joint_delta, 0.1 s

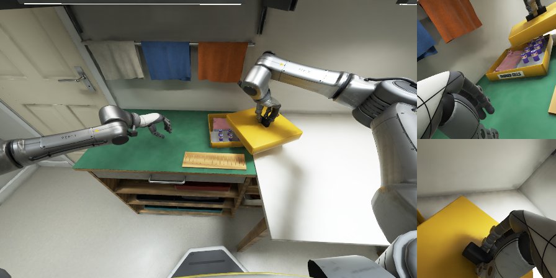R joints 77 57 -65 94 -123 112 -66, 643 -293 160, 1 -2 -100, 33 -94 2, 12, tips 16 37 133, 25 65 135, 6 65 135, -12 65 131. L joints 55 68 -67 116 61 -27 26, 653 176 91, 12 -27 -96, -69 67 -28, 24, tips 15 -31 135, 25 -70 136, 6 -71 135, -11 -71 132. Torso joints 663. Base. Head -4 45. Camera 137 -5 563, 70 -4 -72, -6 -100 0

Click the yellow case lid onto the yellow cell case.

R558437437409532494548488t500529487i497483494m500492497r500494498 L500500500500501501500501t500500500i500500500m500500501 B500500500
